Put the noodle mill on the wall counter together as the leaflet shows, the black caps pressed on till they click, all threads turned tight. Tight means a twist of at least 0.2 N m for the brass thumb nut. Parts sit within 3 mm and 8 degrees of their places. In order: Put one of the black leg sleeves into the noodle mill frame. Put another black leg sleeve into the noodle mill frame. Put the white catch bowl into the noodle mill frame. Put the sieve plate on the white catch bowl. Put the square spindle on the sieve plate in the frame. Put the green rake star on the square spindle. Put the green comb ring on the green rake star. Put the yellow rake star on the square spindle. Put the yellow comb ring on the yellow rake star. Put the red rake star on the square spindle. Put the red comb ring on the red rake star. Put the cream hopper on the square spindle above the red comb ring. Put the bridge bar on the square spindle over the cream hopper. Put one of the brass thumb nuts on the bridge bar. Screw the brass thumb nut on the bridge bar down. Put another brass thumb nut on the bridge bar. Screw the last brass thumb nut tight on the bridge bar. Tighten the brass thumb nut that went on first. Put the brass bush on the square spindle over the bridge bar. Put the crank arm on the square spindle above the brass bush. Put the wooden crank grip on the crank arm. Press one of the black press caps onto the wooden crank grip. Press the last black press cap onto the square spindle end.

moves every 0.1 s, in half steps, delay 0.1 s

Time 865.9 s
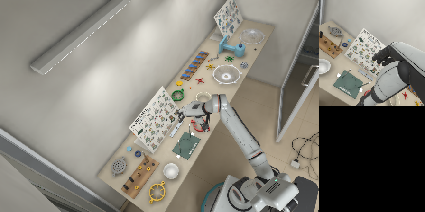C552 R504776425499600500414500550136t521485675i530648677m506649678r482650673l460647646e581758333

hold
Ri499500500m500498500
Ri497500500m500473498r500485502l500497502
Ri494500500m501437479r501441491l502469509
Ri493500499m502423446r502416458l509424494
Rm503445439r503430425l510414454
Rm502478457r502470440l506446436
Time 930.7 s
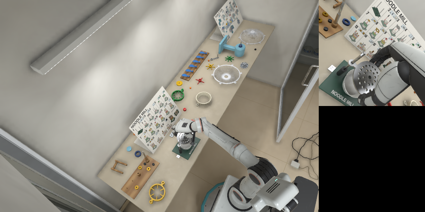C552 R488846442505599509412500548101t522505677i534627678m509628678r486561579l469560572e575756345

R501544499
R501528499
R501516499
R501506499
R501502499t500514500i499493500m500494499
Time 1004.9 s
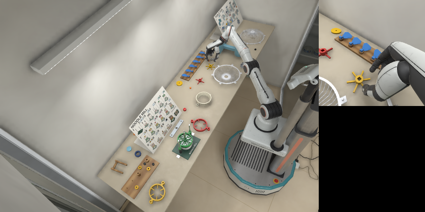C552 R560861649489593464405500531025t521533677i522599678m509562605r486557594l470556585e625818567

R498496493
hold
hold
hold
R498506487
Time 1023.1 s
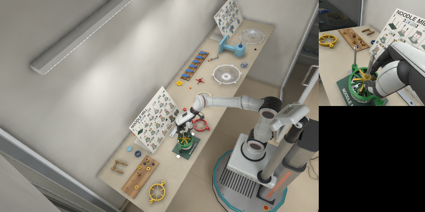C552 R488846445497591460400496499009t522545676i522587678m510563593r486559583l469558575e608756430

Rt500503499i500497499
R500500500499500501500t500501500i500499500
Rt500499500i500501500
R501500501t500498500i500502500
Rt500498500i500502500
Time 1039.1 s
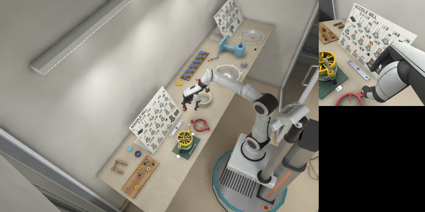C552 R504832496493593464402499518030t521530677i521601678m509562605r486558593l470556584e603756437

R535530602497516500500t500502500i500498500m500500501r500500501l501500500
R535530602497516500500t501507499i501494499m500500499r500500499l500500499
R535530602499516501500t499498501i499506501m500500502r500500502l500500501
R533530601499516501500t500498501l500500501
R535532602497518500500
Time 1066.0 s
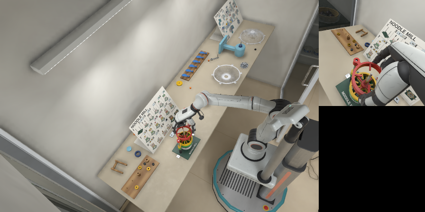C552 R489827443498596472400500508070t521506677i522630678m509564589r486561579l469559572e619757425

R502498504
R500498503500498500500
hold
R501502501
R501506501
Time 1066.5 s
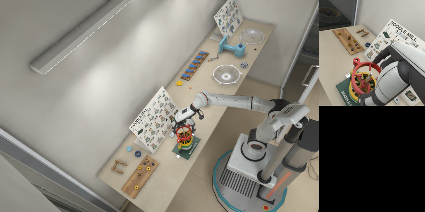C552 R489827443499596472400501507070t521506677i522630678m509564589r486561579l469559572e618756426

hold
hold
hold
R501512501
R501528501
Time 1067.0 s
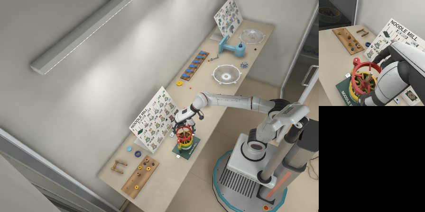C552 R489828443499596472400500507070t521506677i522630678m509564589r486561579l469559572e618756426

R503546500
R501554501
R501548501
R501536501
R503524500
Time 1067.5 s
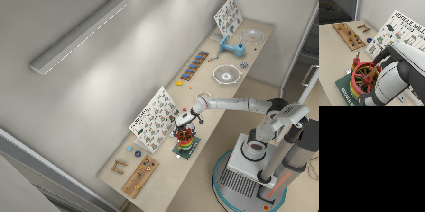C552 R489840443499596472400501507070t522506677i522630678m509564589r486561579l469559572e616756427

R503516500
hold
R501502501t501513501i500485501
Rt500504500i500495500
Rt500499500i500501500
Ri500502500
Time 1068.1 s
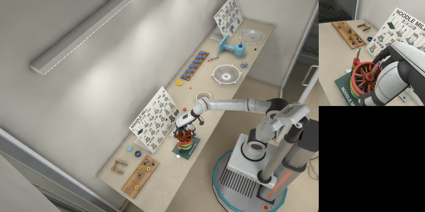C552 R489843443498596472400500507071t522505677i522630678m509564589r486561579l469559572e616756427

Rt500499500i500502500
Rt500498500i500502500
Rt500493500i500505500m500499502r500499502l500499502
Rt500491500i500507500m500499508
Ri500504500m500497510r500497508l501497507
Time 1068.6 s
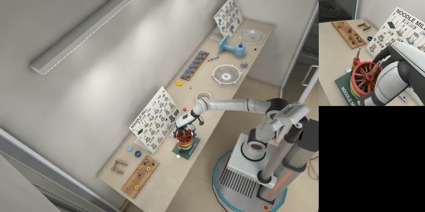C552 R489844443499596472400501507080t522499677i522636678m509563591r486560581l469558573e615756427

Rm500499510r500498505l501498505
Rm500500508r500496506
Rr500497505l501498504
hold
Rm500500501r500500503l501499503
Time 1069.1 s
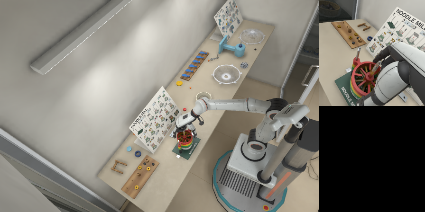C552 R489844443499596472400501507085t522494677i522639678m509562604r486555590l469555581e615756427

Rr500501502l501501502
R501496501m500500501
R501482501r500501502l500501502
R501464501
R503442500r500501501
R503424500
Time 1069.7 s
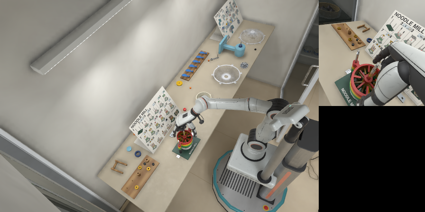C552 R489838443498596472400500507085t522494677i522639678m509562606r486557594l469555584e616756426

R503412503
R506420511500502500500t500497500i500503500
R521450542501510499500t500492499i500508499
R536488573501516499500t500491498i500509498
R545518589501520499500t500494499
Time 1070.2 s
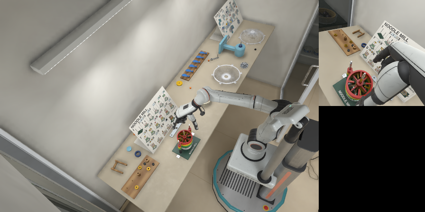C552 R492821449497596473401500512094t522488676i522645677m509562606r486557594l469556584e620757424

R547534592501522499500
R547540592504520498500
R546538594504522498500
R546536591504522498500
R547538592506522497500
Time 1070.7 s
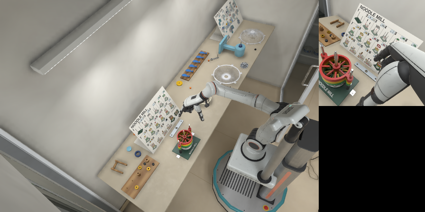C552 R503829474492597475405500532100t522484675i522649676m509562606r486557594l469556584e621757420

R546540594504522496500
R546540591503520497500
R547538592504520498500
R546538591506522497500
R546538591506522497500
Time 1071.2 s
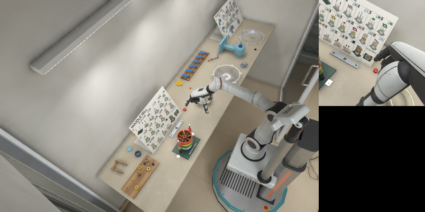C552 R515839500488597479413500550100t522484675i522649676m509562606r486557594l469556584e615757421

R546538591506522497500
R547540592504522496500
R546540591504522496500
R543538591506522497500
R546536591506522497500
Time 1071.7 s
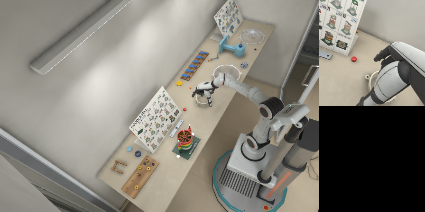C552 R527849525487598484425501566100t522484675i522649676m509562606r486557594l469556584e609756429

R542534584504520498500
R537530574504518498500
R528524555504514498500
R519516535504510498500
R509508517
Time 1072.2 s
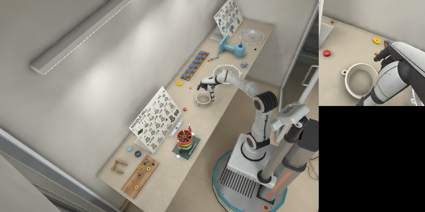C552 R536857545485598487436500577100t522484675i522649676m509562606r486557594l469556584e604757441

hold
hold
hold
hold
hold
R500500497
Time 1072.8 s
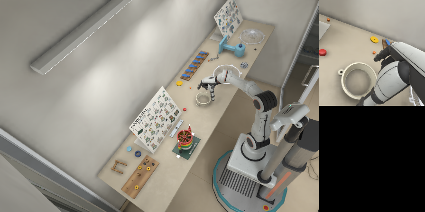C552 R536858546486598489437500578100t522484675i522649676m509562606r486557594l469556584e604757442

hold
hold
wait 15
R491510492
R481522485501502499500
R480534483
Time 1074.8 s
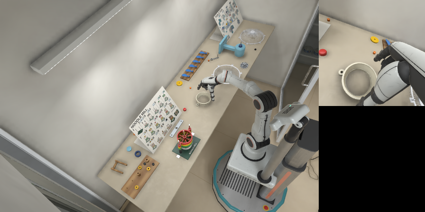C552 R536858546486598489437500578100t522484675i522649676m509562606r486557594l469556584e604757442

R486536486
R494534492
R497526497
R500514497
hold
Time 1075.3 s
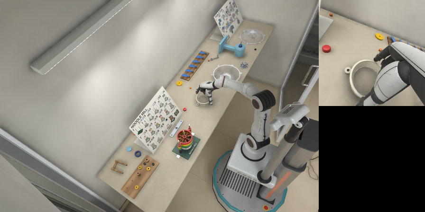C552 R532868543486598489438500579100t522484675i522649676m509562606r486557594l469556584e602757444

hold
R500498500t500508502i500491502
Rt500510502i500488502
hold
Rt500505500i500494500
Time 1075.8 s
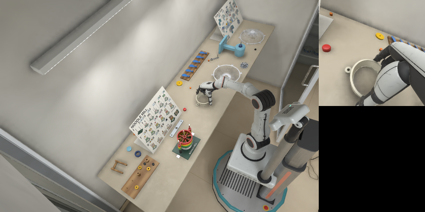C552 R532868543486598489438500579089t522491677i522640678m509562606r486557594l469556584e602757444

Rt500505501i500495501m500500499r500500499l501500499
Rt500512502i500488502m500500495r500500496l501501496
Rt500518503i500483503
Ri500483503m500500495r500500496l501501496
Rt500519502i500481502m500500496r500500496l501501497
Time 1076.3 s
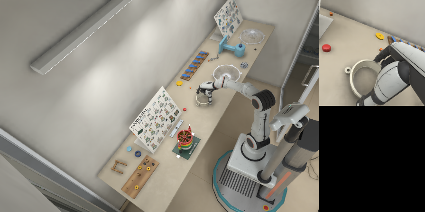C552 R532868543486598489438500579084t521494677i521636678m509562601r486557590l470556581e602757444

Rm500500496r500500496l501501497
Ri501481502m500500496r500501496l500501497
R501496499m500500496r500501496l500500497
R500480497m500500496r500501496l500501497
R497462494m500500496r499501496l500501497
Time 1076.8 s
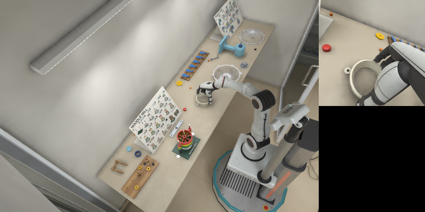C552 R532868543486598489438500579083t521494677i522635678m509562594r486558584l470558576e602757444

R492438482500498500500m500501496l500501497
R487422468500496500500r499502498l500501498
R482408458500496500500
R479402452497494500500
R478402451497494500500t501518503m500501499r500502499
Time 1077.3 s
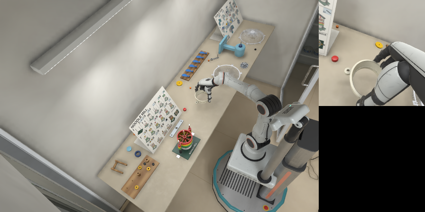C552 R529848535486598490436499577084t521494677i522635678m509563590r486560580l469559573e607756434

R478404451499494499500
R478400448500494500500
R478400448499494501500
R476404444497494500500
R472412440497492500500
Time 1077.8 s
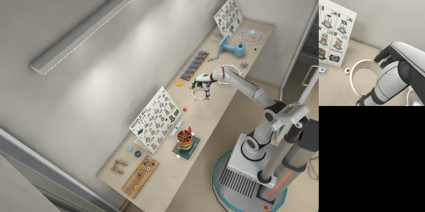C552 R523822521487599489433499574085t521494677i522635678m509564589r486561580l469560572e613756422

R467422427497492500500
R463438417497492500500
R458454408497490500500
R457472403497490500500
R452486399497490500500
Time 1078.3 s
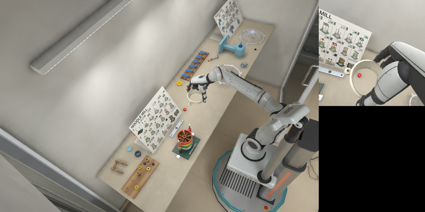C552 R514805499488599488427500569085t521494677i522635678m509564589r486561580l469560572e620757417

R454496401499490501500
R455502399499492501500t502519502
R454506398499492501500
R454510401497490500500
R455514399497490500500
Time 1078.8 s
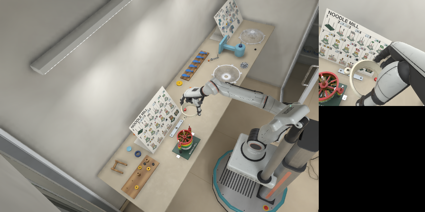C552 R502805472489599487422499563084t522494677i522635678m509564589r486561580l469560572e629759419

R455516399496490502500
R457520401496490502500
R461528416499492501500
R469536429499494501500
R482538458
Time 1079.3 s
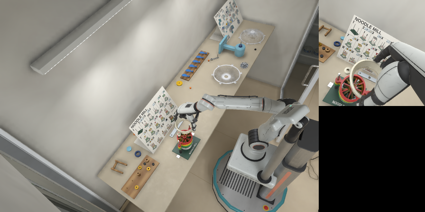C552 R491811446490599486418500557084t522494677i522635678m509564589r486561580l469560572e629758426

R494534486
R500520500
hold
hold
hold
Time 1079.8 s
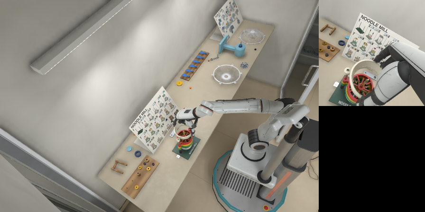C552 R489817442490598485417500556084t522494677i522635678m509564589r486561580l469560572e628758428

Rt499519503i500483502
hold
R502498504
hold
hold
hold
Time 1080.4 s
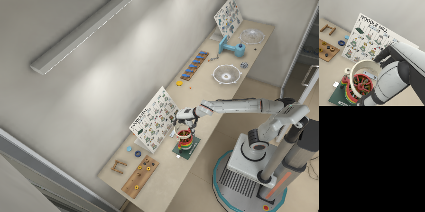C552 R489817443490598485417500556085t521494677i521636678m509564589r486561580l469560572e628758428

R501508501
R501516501
R501518501500502500500
R501516501
R501514501
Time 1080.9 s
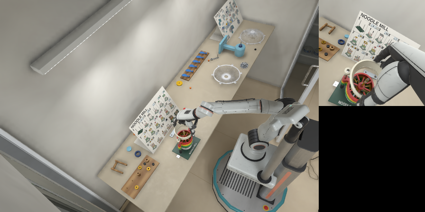C552 R489820443490598485418500557085t521494677i521636678m509564589r486561580l469560572e628758428

R501514501
R501514501
R501514501
hold
hold
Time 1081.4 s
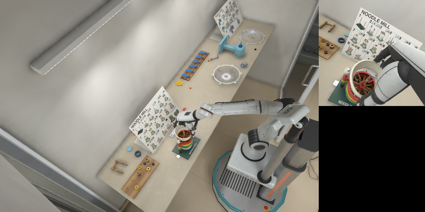C552 R489824443490598485418500557085t521494677i521636678m509564589r486561580l469560572e628758428

hold
hold
R500514500
R500530500
R501542501
R501540501
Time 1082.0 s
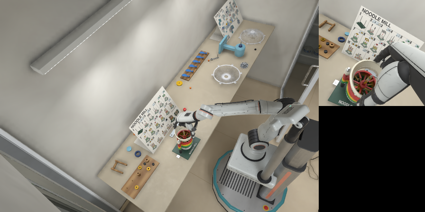C552 R489828443490598485418500557085t521494677i521636678m509564589r486561580l469560572e627758428

R503530500
R501518501
hold
R501502501t501514502i501487502
Rt500505501i500496501
